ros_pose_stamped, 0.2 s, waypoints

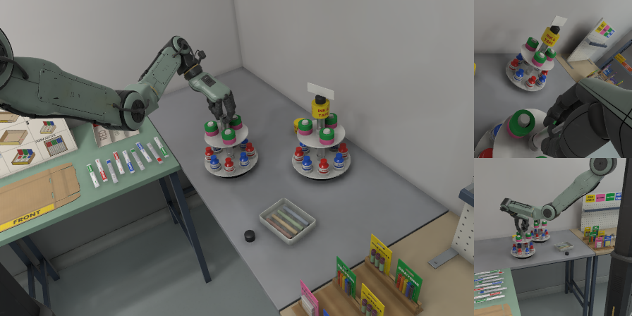R 711 19 217, 1 0 -100, -10 -100 0, 16, tips 18 38 149, 31 73 150, 7 73 149, -13 52 67. Base. Camera -158 -655 893, 63 47 -62, 50 -86 -14
pose: {position: {x: 0.7107, y: 0.0192, z: 0.2167}, orientation: {x: 0.999, y: -0.049, z: 0.005, w: 0.000}}
gripper: {position: 0.0162}
thumb: {thumb_x: 0.0183, thumb_y: 0.0376, thumb_z: 0.1487}
index: {index_x: 0.0308, index_y: 0.0728, index_z: 0.1499}
middle: {middle_x: 0.0075, middle_y: 0.0730, middle_z: 0.1493}
ring: {ring_x: -0.0135, ring_y: 0.0517, ring_z: 0.0675}
base: {forward: 0.0000, left: 0.0000, turn_left: 0.000}

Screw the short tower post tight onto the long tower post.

pose: {position: {x: 0.7103, y: 0.0184, z: 0.2166}, orientation: {x: 0.997, y: -0.080, z: 0.000, w: -0.001}}
gripper: {position: 0.0015}
thumb: {thumb_x: 0.0203, thumb_y: 0.0496, thumb_z: 0.1446}
index: {index_x: 0.0298, index_y: 0.0680, index_z: 0.1479}
middle: {middle_x: 0.0082, middle_y: 0.0676, middle_z: 0.1469}
ring: {ring_x: -0.0135, ring_y: 0.0517, ring_z: 0.0674}
